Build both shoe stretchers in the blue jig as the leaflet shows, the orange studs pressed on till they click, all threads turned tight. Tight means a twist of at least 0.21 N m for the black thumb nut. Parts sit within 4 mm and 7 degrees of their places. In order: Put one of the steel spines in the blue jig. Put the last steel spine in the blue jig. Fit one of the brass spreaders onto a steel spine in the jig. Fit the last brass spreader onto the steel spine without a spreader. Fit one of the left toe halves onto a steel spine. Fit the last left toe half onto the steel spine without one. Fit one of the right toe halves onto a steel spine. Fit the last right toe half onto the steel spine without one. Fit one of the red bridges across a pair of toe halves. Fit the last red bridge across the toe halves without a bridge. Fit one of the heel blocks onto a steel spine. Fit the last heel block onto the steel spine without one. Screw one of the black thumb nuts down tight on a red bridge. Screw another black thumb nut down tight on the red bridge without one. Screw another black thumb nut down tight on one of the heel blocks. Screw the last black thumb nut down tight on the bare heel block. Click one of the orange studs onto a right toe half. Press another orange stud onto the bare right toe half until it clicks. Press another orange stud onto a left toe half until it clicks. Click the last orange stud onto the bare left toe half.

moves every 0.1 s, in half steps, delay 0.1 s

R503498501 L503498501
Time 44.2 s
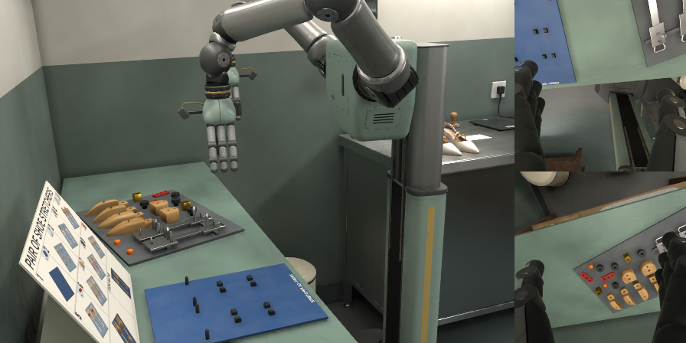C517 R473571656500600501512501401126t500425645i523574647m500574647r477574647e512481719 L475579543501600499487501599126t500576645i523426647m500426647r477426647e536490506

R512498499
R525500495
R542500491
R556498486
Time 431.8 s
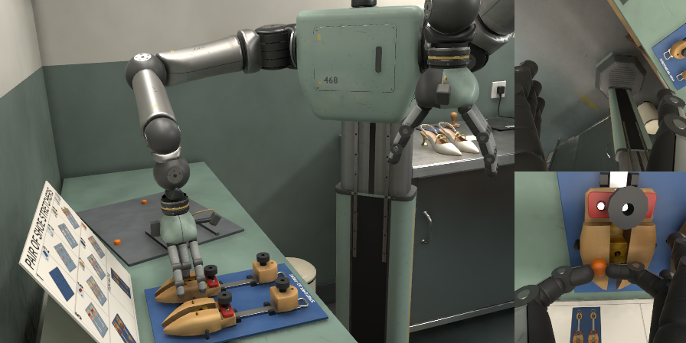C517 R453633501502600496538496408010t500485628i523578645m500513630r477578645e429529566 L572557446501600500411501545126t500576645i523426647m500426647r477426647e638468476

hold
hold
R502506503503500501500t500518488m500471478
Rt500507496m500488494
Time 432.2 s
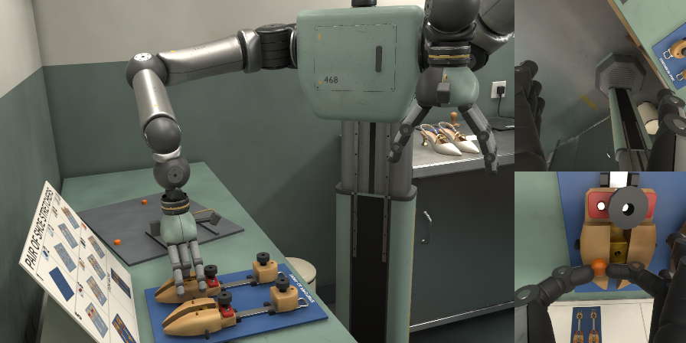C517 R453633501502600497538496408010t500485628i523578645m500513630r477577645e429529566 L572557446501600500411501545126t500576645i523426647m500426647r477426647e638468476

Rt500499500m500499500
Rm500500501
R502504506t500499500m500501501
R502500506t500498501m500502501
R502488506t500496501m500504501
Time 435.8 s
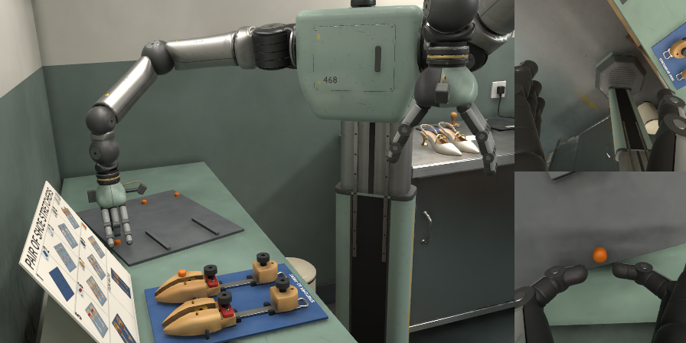C517 R397636567502600497538497408025t500478629i523600632m500520631r477601631e427523623 L572557446501600500411501545126t500576645i523426647m500426647r477426647e638468476

R504520502
R503522501
R503518501
R501512502
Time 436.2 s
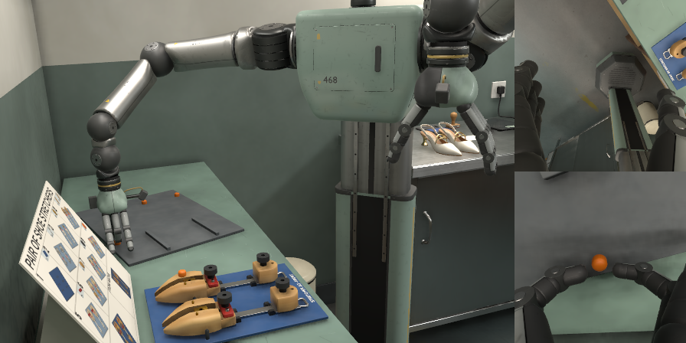C517 R397641567502600497538497408025t500478629i523600632m500520631r477601631e426524621 L572557446501600500411501545126t500576645i523426647m500426647r477426647e638468476

R501506502
R503500501500500500500
hold
Rt500502500i500503498m500498500r500502498
Rt500505500m500495500
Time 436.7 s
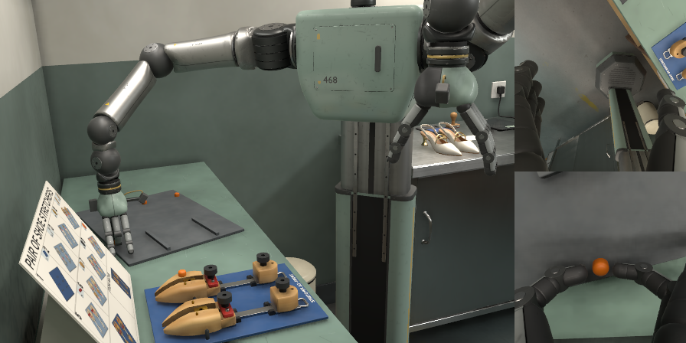C517 R397642567502600498538497407025t500478629i523600631m500520631r477601631e426524620 L572557446501600500411501545126t500576645i523426647m500426647r477426647e638468476

hold
Rt500504500m500495500
Rt500503500m500495500
Rt500503500m500495500
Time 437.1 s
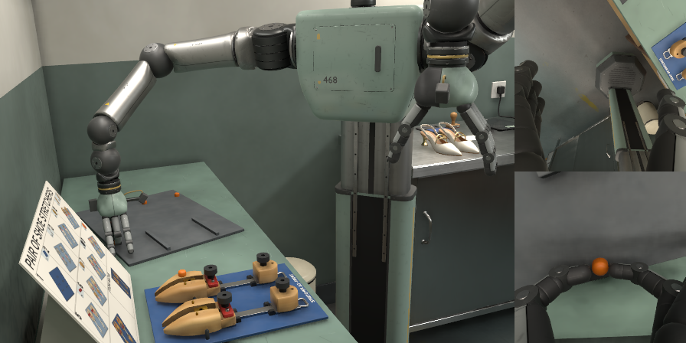C517 R397642567502600498538497408015t500482629i523602629m500515631r477600632e426524620 L572557446501600500411501545126t500576645i523426647m500426647r477426647e638468476

Rt500503500m500495500
Rt500499500m500499500
Rt500501498i500498501m500496497r500502498
Rt500502497i500494505m500495496r500499501
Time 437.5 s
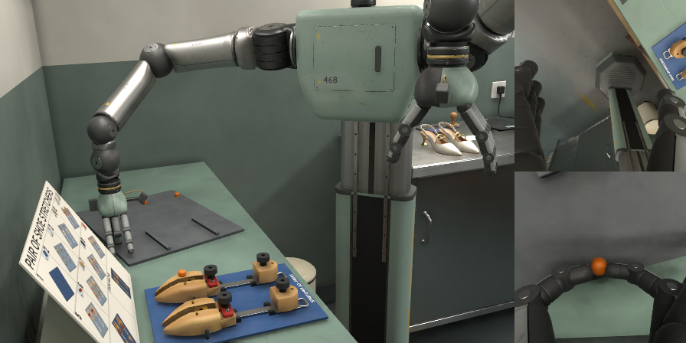C517 R397642567502600497538497408012t500483630i523602629m500513631r477600632e426524620 L572557446501600500411501545126t500576645i523426647m500426647r477426647e638468476

Rt500504498m500494497r500498502
Rt500505498i500495504r500497503
Ri500494505m500493497r500496503
Rt500505498i500493505m500492496r500495504
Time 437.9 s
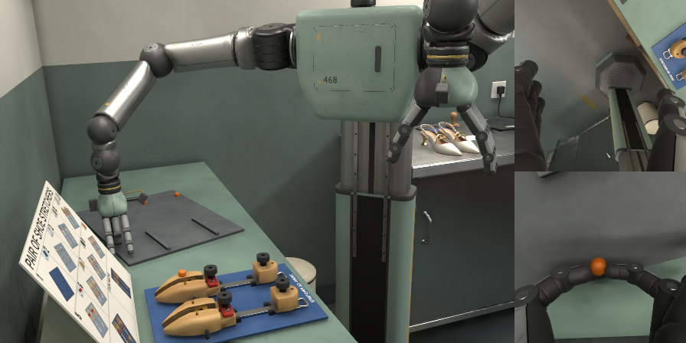C517 R397642567502600498538497408012t500483629i523597634m500512631r477597634e426524620 L572557446501600500411501545126t500576645i523426647m500426647r477426647e638468476

Rt500506497i500493504m500491495r500496503
R503496501i500493504m500490495r500497502
R503482501i500493504r500497502
R504466499i500494504
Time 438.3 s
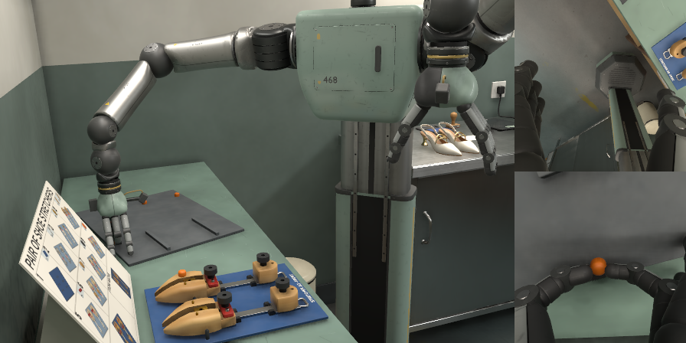C517 R397641567502600498538497408011t500483629i523588640m500512631r477591639e426524621 L572557446501600500411501545126t500576645i523426647m500426647r477426647e638468476

R510450493i500494503r500497502
R517440486i500494503r500497502
R530440465i500494503
R542450452
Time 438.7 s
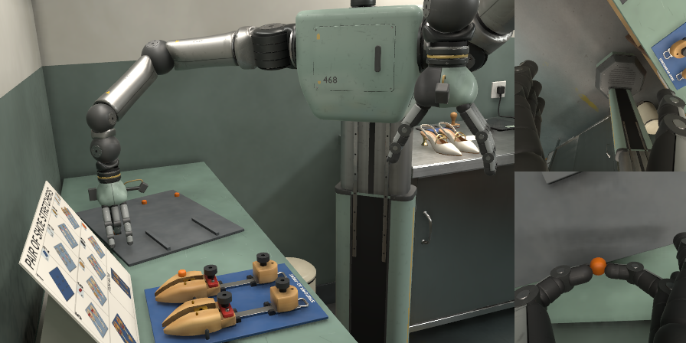C517 R400631565502600497538497407011t500483629i523581643m500512631r477588641e427522624 L572557446501600500411501545126t500576645i523426647m500426647r477426647e638468476

R554462434e487492463
R563472423
R568478415
R567486418
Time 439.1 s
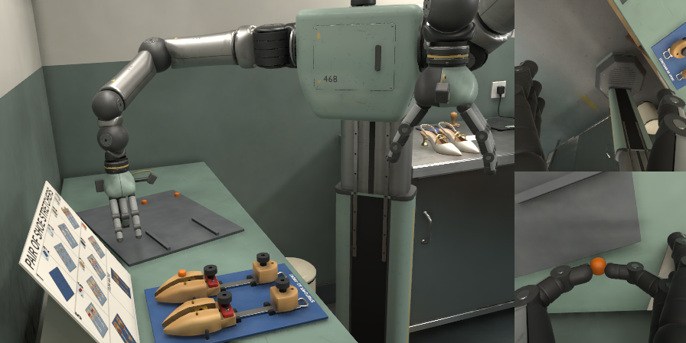C517 R411623549502600498538497408011t500483629i523578645m500512631r477587641e425521615 L572557446501600500411501545126t500576645i523426647m500426647r477426647e638467476

R567488418
R567488418e490496415
R565488414e496498413
R562486414e501502412
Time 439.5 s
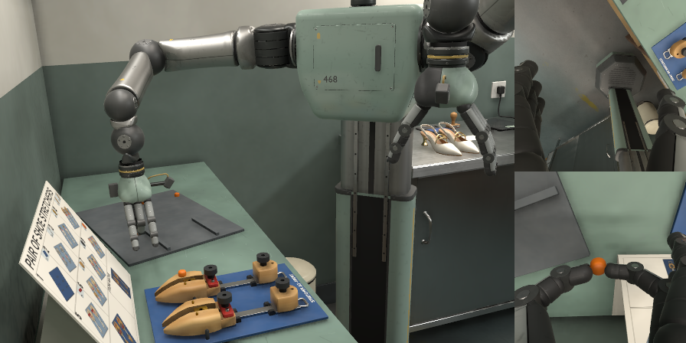C517 R425621531501600498538497408011t500483629i523578645m500512631r477587641e423521598 L572557446501600500411501545126t500576645i523426647m500426647r477426647e638468476

R563490415e506502409
R562488414e511500403
R561486412
R558486412
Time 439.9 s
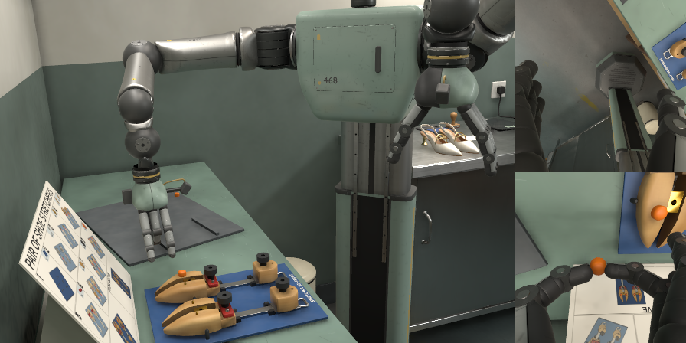C517 R439619511502600498538497408011t500483629i523578645m500512631r477587641e425521578 L572557446501600500411501545126t500576645i523426647m500426647r477426647e638468476

R558488412
R557488410
R555492411e543496407
R554496412e551482405
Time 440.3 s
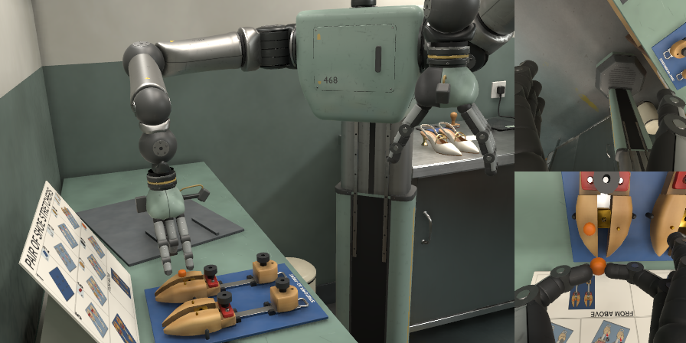C517 R451617491502600498538497407011t500483629i523578645m500512631r477587641e432521557 L572557446501600500411501545126t500576645i523426647m500426647r477426647e638468476

R548508421e553490411
R538524435
R529540454
R518548470
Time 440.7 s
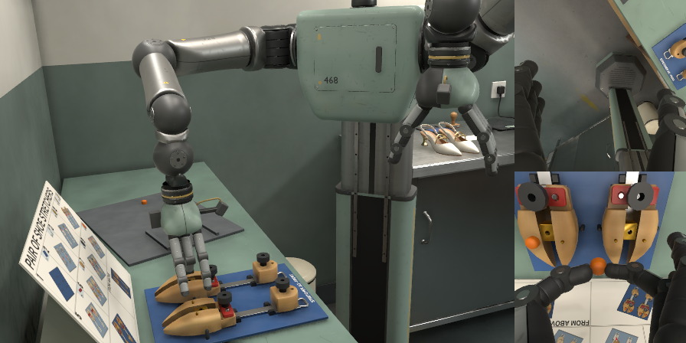C517 R461620475502600498538498407011t500483629i523578645m500512631r477587641e443522542 L572557446501600500411501545126t500576645i523426647m500426647r477426647e638468476

R509546484
R504534495
R501518502
hold
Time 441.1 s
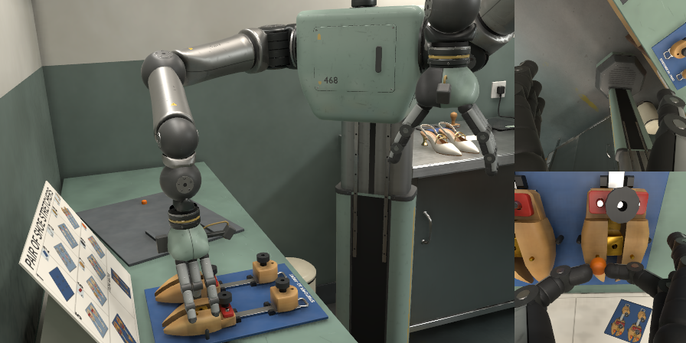C517 R462629471502600498538497407011t500483629i523578645m500512631r477587641e446527539 L572557446501600500411501545126t500576645i523426647m500426647r477426647e638468476

R499500503498500501500
hold
hold
hold
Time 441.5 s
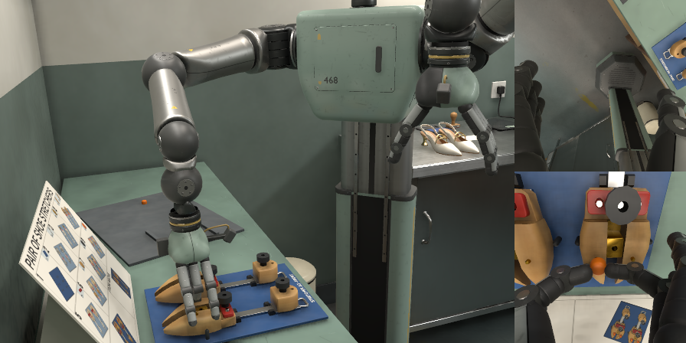C517 R462630471501600497538497408011t500483629i523578645m500512631r477587641e446527539 L572557446501600500411501545126t500576645i523426647m500426647r477426647e638468476

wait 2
R499498506
hold
R499498503
hold
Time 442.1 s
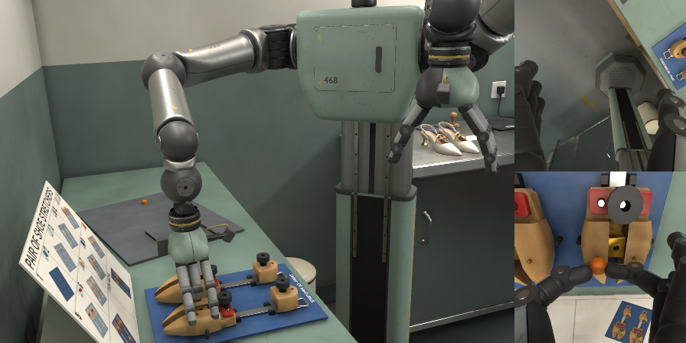C517 R462630471501600497538497408011t500483629i523578645m500512631r477587641e445527539 L572557446501600500411501545126t500576645i523426647m500426647r477426647e638468476

hold
R501500502
R502504503
R502506503
R501504502
R499502503
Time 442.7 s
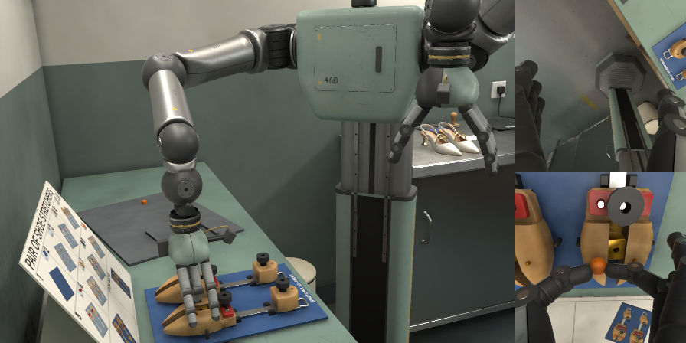C517 R462631471501600497538497407011t500483629i523578645m500512631r477587641e446528539 L572557446501600500411501545126t500576645i523426647m500426647r477426647e638468476

R499502503
R501502502
R501502502
R501502502
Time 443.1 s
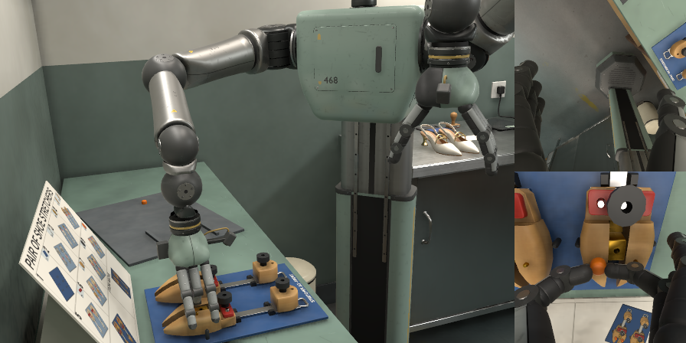C517 R462632471501600497538497407011t500483629i523578645m500512631r477587641e446528539 L572557446501600500411501545126t500576645i523426647m500426647r477426647e638468476

R501504502
R501504502
R499498503
hold
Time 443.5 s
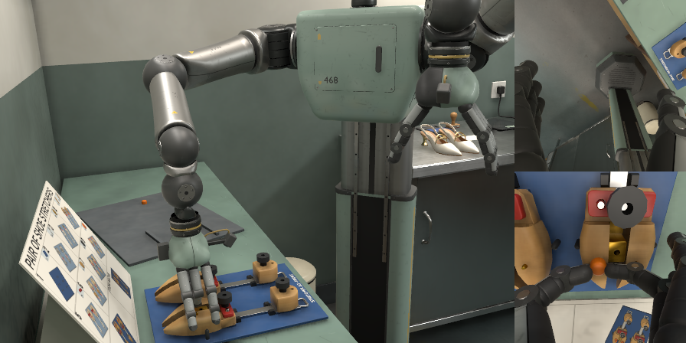C517 R462632472501600497538497408011t500483629i523578645m500512631r477587641e446528539 L572557446501600500411501545126t500576645i523426647m500426647r477426647e638468476

hold
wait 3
Rt500508496i500501500m500488493
R501502502t500515492i500504498m500478485r500502498
R501504502t500522485i500504498m500468473
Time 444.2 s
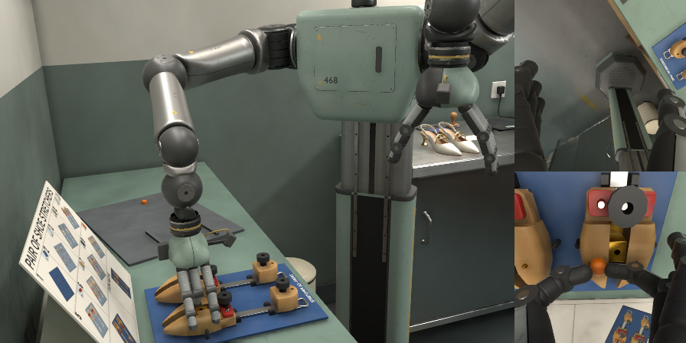C517 R462632472501600497538497408011t500483629i523579645m500512631r477587641e446528539 L572557446501600500411501545126t500576645i523426647m500426647r477426647e638468476

R501508502t500524482i500501499m500466468r500500499
R499510503t500525481i500499501m500465467r500496502
R499514503t500524482i500497501r500493504
R499516503r500493504
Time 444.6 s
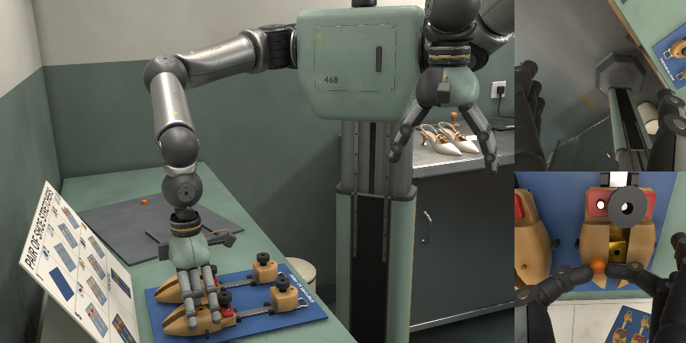C517 R462632471501600497538497408010t500484628i523581644m500512630r477586641e446529539 L572557446501600500411501545126t500576645i523426647m500426647r477426647e638468476

R499518503t500524483i500498501r500494503
R499522503
R501524504
R501528504i500499500m500464468r500498501
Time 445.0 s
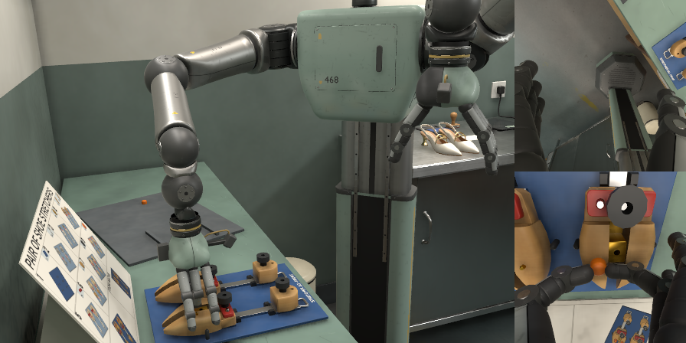C517 R462633471501600497538496408010t500484628i523579645m500512630r477580644e446529539 L573557446501600500411501545126t500576645i523426647m500426647r477426647e638468476

R501530504
R501532504
R501536504
R501538504
